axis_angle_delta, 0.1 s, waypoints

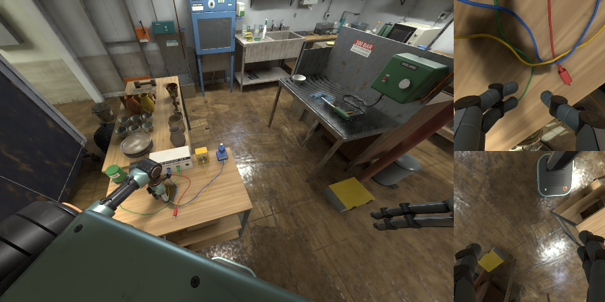R 314 -326 489, 0 0 -100, 0 100 0, 126, tips 0 -75 146, 12 74 147, -12 74 147. L 311 431 86, -14 5 -99, -30 -95 0, 30, tips 0 24 145, 12 -23 147, -12 -23 147. Base. Camera 125 24 824, 61 20 -77, 31 -95 0

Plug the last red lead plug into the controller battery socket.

right position: 0.0 0.0 0.0
left position: -1.4 -4.9 -1.7; rotation: 0.01 -0.01 1.00 32.8; gripper: 2.9; thumb: 0.0 0.0 0.0; index: 0.0 0.0 0.0; middle: 0.0 0.0 0.0
base: 0.0 0.0 0.0
